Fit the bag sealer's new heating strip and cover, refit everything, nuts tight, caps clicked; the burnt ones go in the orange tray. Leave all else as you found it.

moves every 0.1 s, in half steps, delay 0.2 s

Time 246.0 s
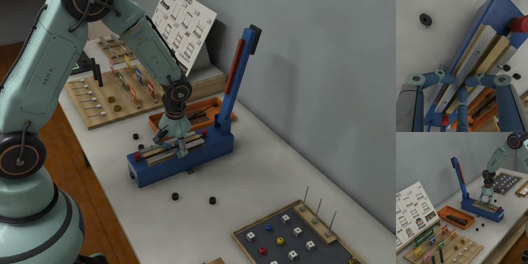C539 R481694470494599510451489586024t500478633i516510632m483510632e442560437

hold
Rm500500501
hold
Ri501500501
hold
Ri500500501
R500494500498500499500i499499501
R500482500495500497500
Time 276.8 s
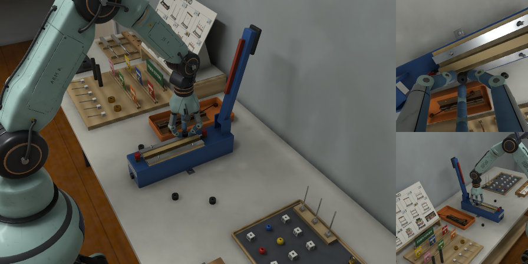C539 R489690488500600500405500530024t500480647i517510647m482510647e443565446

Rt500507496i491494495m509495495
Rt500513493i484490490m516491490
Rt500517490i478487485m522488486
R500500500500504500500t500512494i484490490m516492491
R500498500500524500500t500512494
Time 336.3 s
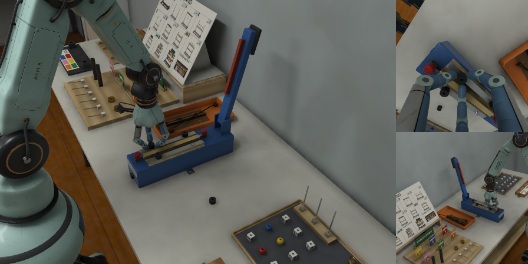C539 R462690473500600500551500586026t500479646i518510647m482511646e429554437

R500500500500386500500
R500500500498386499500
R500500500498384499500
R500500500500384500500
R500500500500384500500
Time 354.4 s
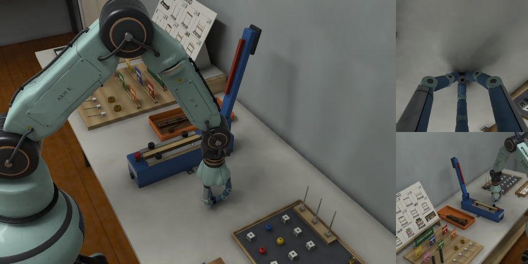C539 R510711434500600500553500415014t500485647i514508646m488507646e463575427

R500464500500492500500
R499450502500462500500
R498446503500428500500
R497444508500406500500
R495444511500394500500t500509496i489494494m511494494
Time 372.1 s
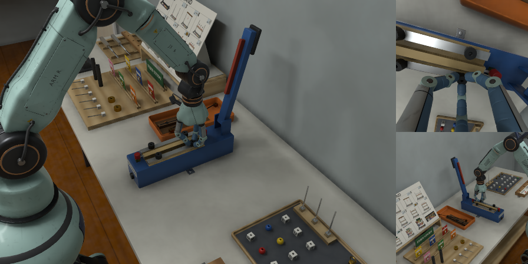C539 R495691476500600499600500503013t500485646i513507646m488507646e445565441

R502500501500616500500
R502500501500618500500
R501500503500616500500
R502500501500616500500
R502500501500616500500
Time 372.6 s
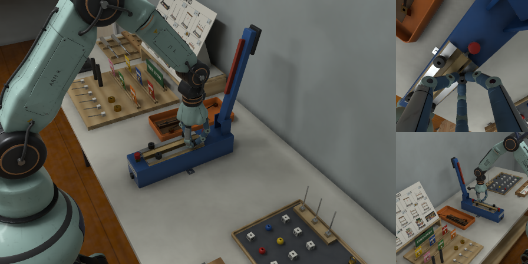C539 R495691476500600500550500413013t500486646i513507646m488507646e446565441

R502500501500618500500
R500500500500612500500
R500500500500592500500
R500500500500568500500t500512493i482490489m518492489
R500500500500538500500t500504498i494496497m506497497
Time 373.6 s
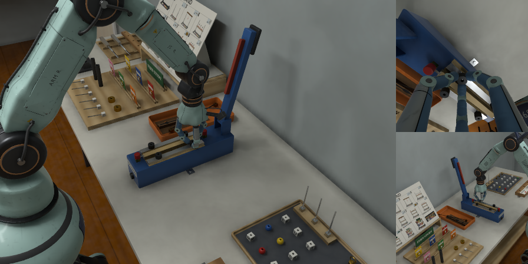C539 R495691476500600500431500428018t500483646i515509646m486508646e445565441

R500500500
R500498500500496500500
R500496500498476499500
R500494500498450499500
R500496500500420500500t500499500i501500500m499501500
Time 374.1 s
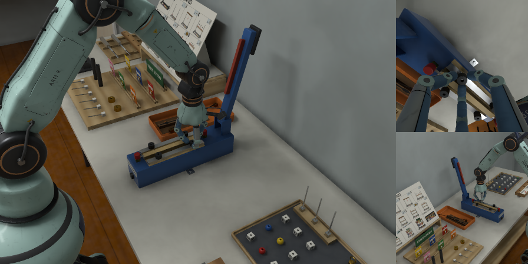C539 R495691476500600500436500423022t500481646i517510646m484509646e445565441

R500498500500396500500t500498500
R500500500500386500500
R500500500500384500500m499501501
R500500500500384500500
R500500500500382500500
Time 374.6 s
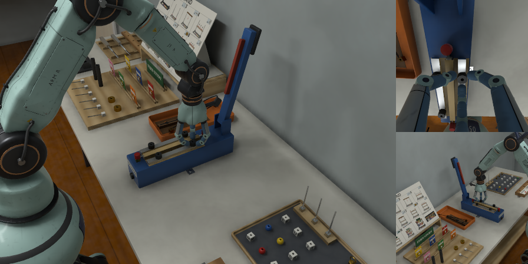C539 R495690476500600500523500403025t500479646i518510647m483510646e445564441

R500500500500384500500t500500501
R500500500500386500500
R500500500500386500500
R500500500500382500500
R500500500500382500500
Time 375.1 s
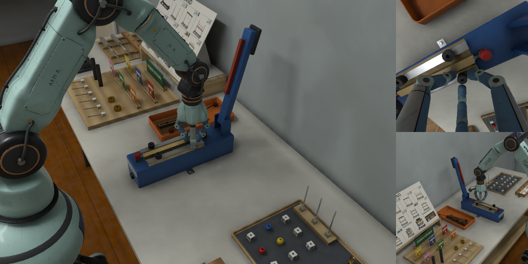C539 R495690476500600500597500474026t500479647i518510647m482511647e445564441

R500500500500382500500
R500500500500382500500
R501500498500384500500
R501500498500384500500
R500500500500386500500
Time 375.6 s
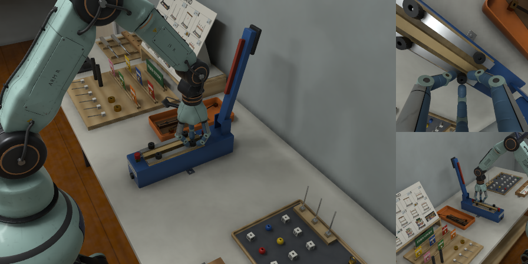C539 R495690476500600500567500574026t500479647i518510647m482511647e445564441

R499500502498384499500
R500500500499384497500
R500502500500382500500
R500502500500386500500t500506500i496498500m505497500
R502504501500410500500
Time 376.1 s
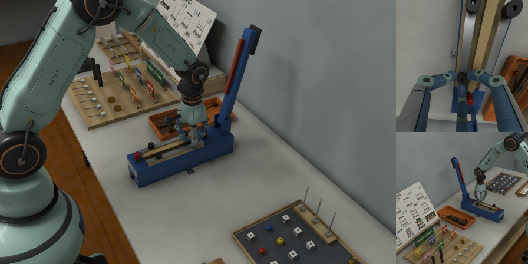C539 R495690476500600500466500594026t500479647i518510647m482511647e445564441

R500504500500434500500t500506500i496498500m505497500
R500504500500464500500t500501499i496498500m505497499
Rt500508496i492495496m509495495
R500502500500498500500t500515492i484490490m517491489
Rt500520489i477486484m524487484
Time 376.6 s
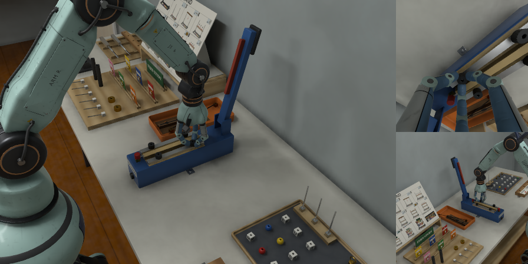C539 R495691476500600500424500565016t500484647i514508647m486507647e445565441

hold
R498498499500504500500m523489485
R498498499500524500500
R498498499500550500500i479486484
R498498499500582500500
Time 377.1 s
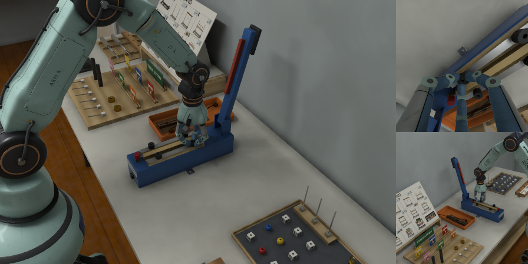C539 R495691476500600500428500570013t500486646i513508646m488506646e446565441

R497498501500604500500
R497498501500614500500
R497498501500616500500
R497498501502618501500
R499498502502618501500
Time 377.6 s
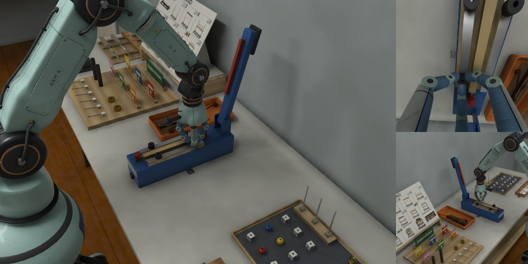C539 R495691476501600500512500599013t500486646i513507646m487506646e445565441

R499498502500618500500
R499498502500616500500
R499498502502618501500
R499498502502618501500
R499498502500616500500m523490485
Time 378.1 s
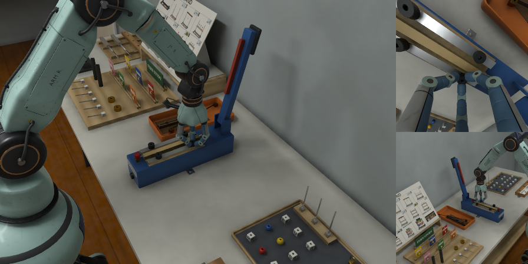C539 R495691475500600500594500535013t500486646i513507646m488506646e445565441

R501498503500616500500
R501498503500618500500
R501498503500616500500
R502498501500616500500
R502498501501616498500
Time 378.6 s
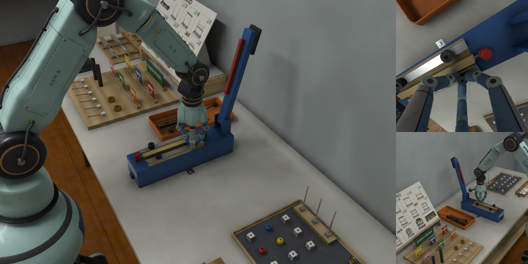C539 R495691476500600499574500433013t500487646i514508646m489508646e446565442

R502498501501616498500t500517491i476486484m521489486
R502500501500616500500
R503500499500616500500
R503500499500614500500
R503498499500592500500
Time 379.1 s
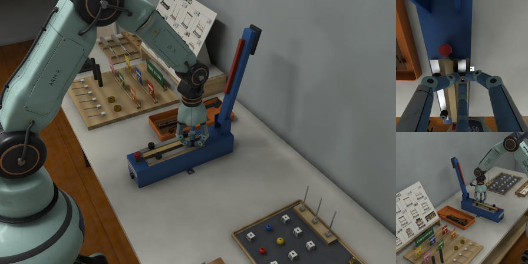C539 R495691476500600500476500403013t500486646i514507646m489508646e445565441

R501498498500568500500t500513493i481490488m516491490
R501498498500536500500t500505498i493496497m506497497
Rt500499500i501500500m499501500
Rt500497500i503502500m497502500
Rt500496500i504502500m497502500
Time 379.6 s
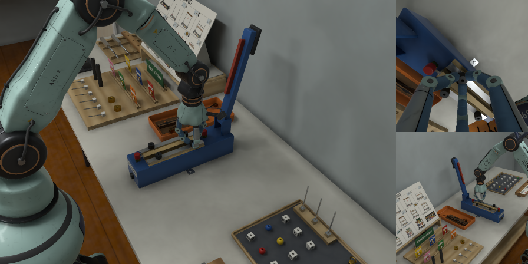C539 R495691476500600500431500428015t500485646i515507646m488508646e446565441

hold
Ri501500500
Rt500498500i500501500m498501500
R500500500500496500500m497500500
R500496500500478500500
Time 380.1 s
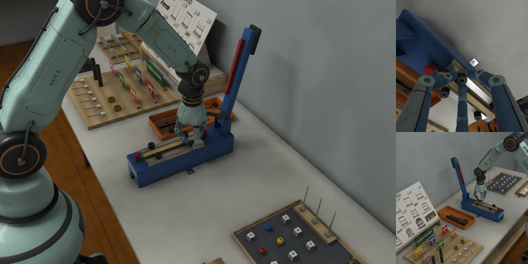C539 R495691476500600500431500428023t500481646i518509646m485510646e445565441

R500494500500454500500t500499500
R500496500498426499500
R500498500498404499500
R500498500500396500500
R500500500500394500500
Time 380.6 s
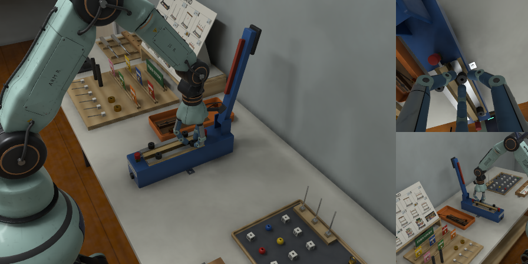C539 R495690476500600499477500403025t500479646i518510646m482510646e445564441

R500500500500392500500
R500500500500394500500
R500500500500394500500
R500500500500392500500
R500502500500392500500
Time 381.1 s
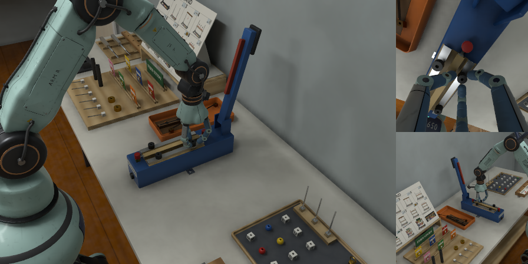C539 R495690476501600500568499427025t500479646i518510646m482510646e445564441

R500504500500396500500t500505500i496498500m504498500
R500506500500414500500
R500506500500440500500i496498500
R500502500500466500500t500505500i496498500m504498500
Rt500502499i497499499m503499499
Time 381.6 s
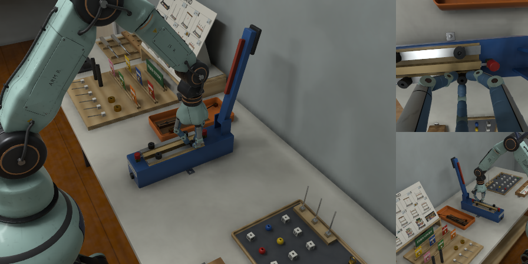C539 R495691476501600500600499502018t500483647i515508646m485509646e445565441

Rt500507496i491495495m510495495
Rt500512494i485491491m516492491
R500500500500504500500t500513494i484490490m517491490
R500500500500524500500t500512494i485491491
R502500501500546500500
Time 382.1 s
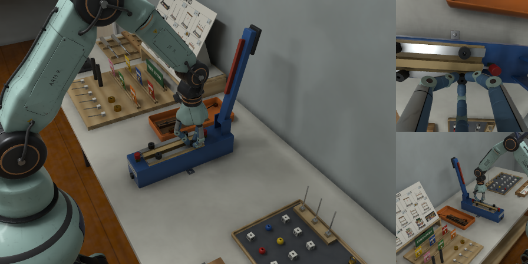C539 R495691476500600500600500506014t500486646i513507646m487507646e445565441

R502500501500560500500
R502500501500566500500i484493491m514490491
R502500501500570500500t500513493i481493489m516488489
R500500500500570500500t500515491i479493487m518486487
R502500501500570500500t500516491i476493486m519484486
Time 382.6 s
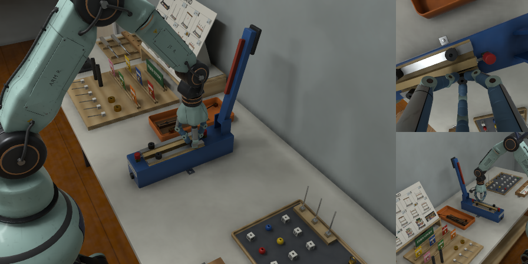C539 R495691476500600500589500454013t500486646i514504646m489509645e445565442

R502500501500570500500i474495485m517483486
R503498499500570500500i474497486m515481487
R503498499500568500500i473499486m514479487
R503498499500552500500
R503498499500534500500i472501485m513477486
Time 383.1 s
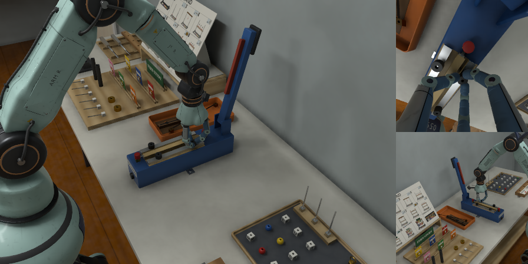C539 R495691476500600500549500413013t500487645i515501645m491512645e446565442

R500500500500488500500
Rt501515492i471502486m513476486
R498500499500492500500
Ri472502485m514476485
hold
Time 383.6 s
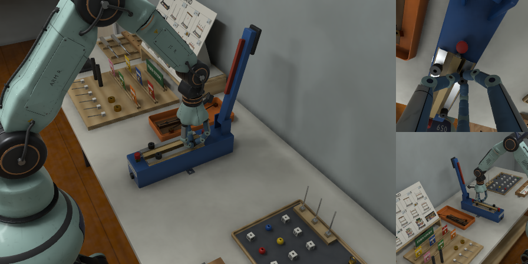C539 R495691476500600500541500409012t500487645i514503645m490511645e446565442

Rt501509495i482499491m511486491
Rt500502499i497500499m502497499
Rt500498500i501501500m499501500
Rt500496500i503502500m496501500
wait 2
Rt500497501i500502500
R502500501t500496501
Rt500496502
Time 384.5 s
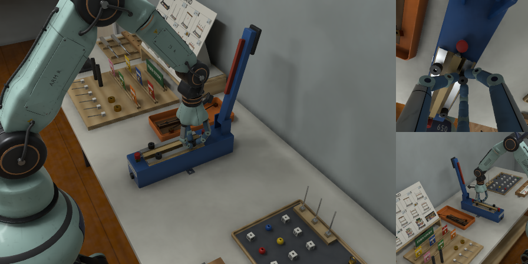C539 R495691476500600500541500409019t500485644i519504645m486513645e446565442

Rt500496502
Rt500496502
Rt500495502
hold
R500494500
R499478502t500494502
R497458501t500487502i507506501m491504501
R497436498t500491501i507508501m490503501
R492420490t500492500i507509501m489503501
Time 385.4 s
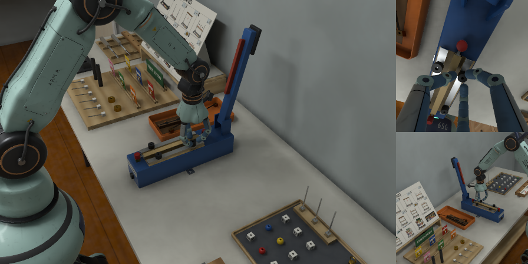C539 R495686476500600500541500409026t500477646i519506646m485513645e443563440

R481408478t500488500i512511501m485505501
R466410462t500493500i507506500m491503500
R449428443t500484500i515510500m484508500
R437452430
R431476421
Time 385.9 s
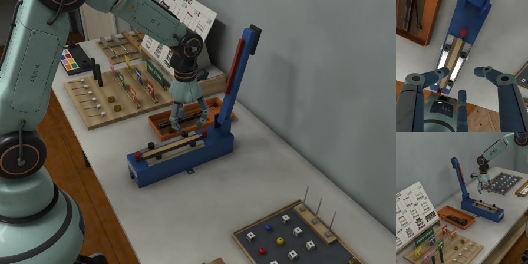C539 R488664468500600500540500409060t500462647i533518647m468519647e428551429

R429496420t500496500
R431508424
R443512434
R461518454
R478518475
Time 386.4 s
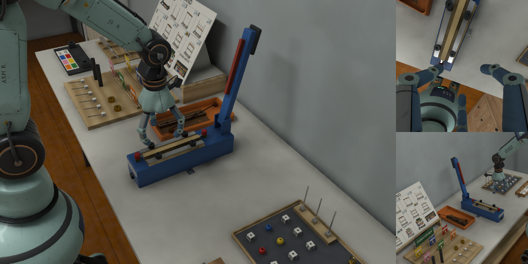C539 R469662448500600500540500409080t500452647i541524647m459524647e409545416

hold
R498502499
hold
hold
hold
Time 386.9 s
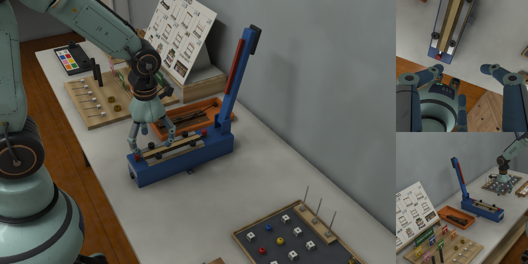C539 R466665445500600500541500409080t500452647i541524647m459524647e408544416

hold
hold
hold
hold
hold
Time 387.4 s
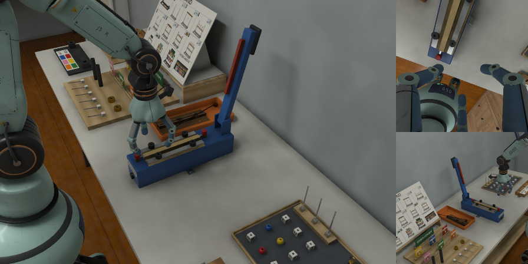C539 R467665445500600500541500409080t500452647i541524647m459524647e408544416

done
